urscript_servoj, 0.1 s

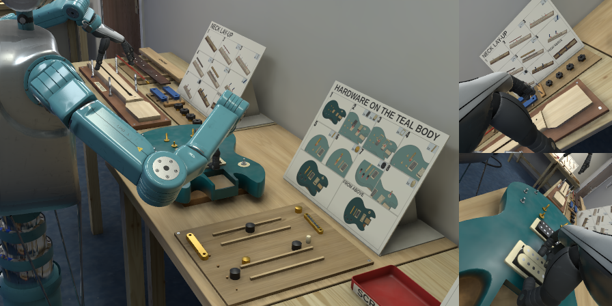R joints 41 51 -26 105 90 -85 -50, 441 -245 913, 0 1 -100, 11 99 1, 26, tips 16 18 107, 16 76 107, 6 43 68. L joints 52 77 -25 137 68 -87 51, 420 318 1049, 0 0 -100, -100 0 0, 96, tips 15 12 123, 21 -106 124, 4 -106 125. Torso joints 286. Base. Camera -293 -1509 1612, 49 77 -41, 85 -53 1
servoj([0.7129, 0.8855, -0.4617, 1.8413, 1.5712, -1.4884, -0.8644]) # right
rq_move(185) # right
set_thumb([0.016, 0.018, 0.107]) # right
set_index([0.016, 0.076, 0.107]) # right
set_middle([0.006, 0.043, 0.068]) # right
servoj([0.9000, 1.3509, -0.4380, 2.3881, 1.1840, -1.5128, 0.8885]) # left
rq_move(0) # left
set_thumb([0.015, 0.012, 0.123]) # left
set_index([0.021, -0.106, 0.124]) # left
set_middle([0.004, -0.106, 0.125]) # left
set_torso([0.286])
set_base([0.000, 0.000, 0.0000])

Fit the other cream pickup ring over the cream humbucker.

servoj([0.7164, 0.8812, -0.4648, 1.8340, 1.5685, -1.4893, -0.8676]) # right
rq_move(193) # right
set_thumb([0.016, 0.021, 0.106]) # right
set_index([0.016, 0.074, 0.107]) # right
servoj([0.9007, 1.3496, -0.4385, 2.3874, 1.1835, -1.5138, 0.8881]) # left
set_base([0.000, 0.000, 0.0001])
